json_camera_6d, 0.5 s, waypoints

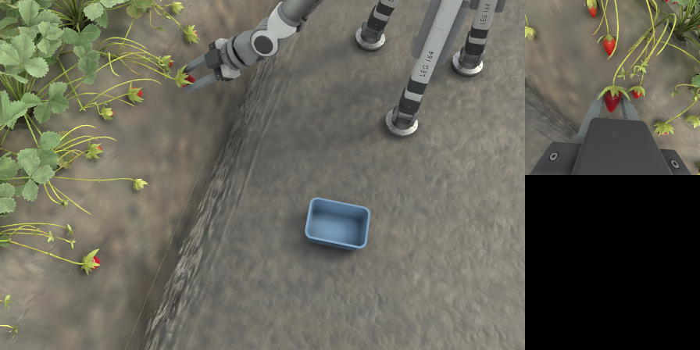R -171 -217 1289, -76 25 61, -22 -97 12, 32. Camera 1378, 4 -48 -88
{"arm": {"position": [-0.171, -0.217, 1.289], "rotation": [-0.615, 0.047, -0.787, -0.223, -0.968, 0.116], "gripper": 0.032}}

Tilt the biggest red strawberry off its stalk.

{"arm": {"position": [-0.157, -0.241, 1.244], "rotation": [-0.795, 0.137, -0.592, -0.321, -0.922, 0.217], "gripper": 0.030}}
